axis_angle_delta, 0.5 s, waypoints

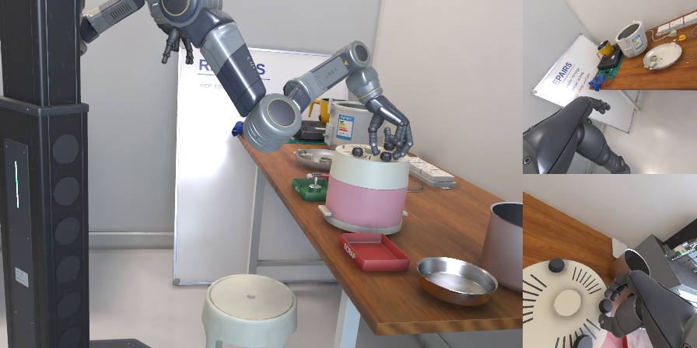R 425 -545 212, 1 1 -100, 38 -93 0, 32, tips 15 24 124, 24 70 125, 6 71 125, -10 40 66, -21 40 59. L 513 217 348, 0 0 -100, -100 0 0, 96, tips 15 12 123, 23 -106 124, 6 -106 125, -10 -40 66, -21 -39 60. Base. Camera -701 -907 460, 81 51 -28, 55 -83 9

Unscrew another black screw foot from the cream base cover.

right position: 0.0 0.0 -0.4; rotation: -0.02 0.03 -1.00 26.0; gripper: 3.2; thumb: 0.0 0.0 0.0; index: 0.0 0.0 0.1; middle: 0.0 0.0 0.0; ring: 0.0 0.0 -0.2; little: 0.0 0.0 0.1
left position: 0.0 0.0 0.0; thumb: 0.0 0.0 0.0; index: 0.0 0.0 0.0; middle: 0.0 0.0 0.0; ring: 0.0 0.0 0.0; little: 0.0 0.0 0.0
base: 0.0 0.0 0.0
